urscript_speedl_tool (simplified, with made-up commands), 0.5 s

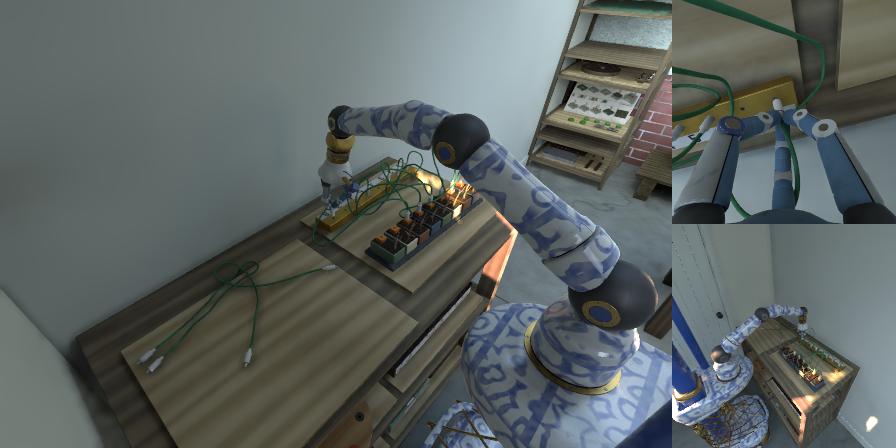R -35 601 840, -16 99 4, -99 -16 -2, 3, tips 0 -13 146, 7 3 148, -7 2 148. Base. Camera 1537, -2 63 78, 100 3 0

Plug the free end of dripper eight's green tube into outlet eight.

speedl(in_tool([-0.008, 0.003, 0.018, 0.01, -0.02, 0.00]), a=5)
rq_move(255)
set_thumb([0.000, 0.000, 0.000])
set_index([0.000, 0.000, 0.000])
set_middle([0.000, 0.000, 0.000])
set_base([0.000, 0.000, 0.000])
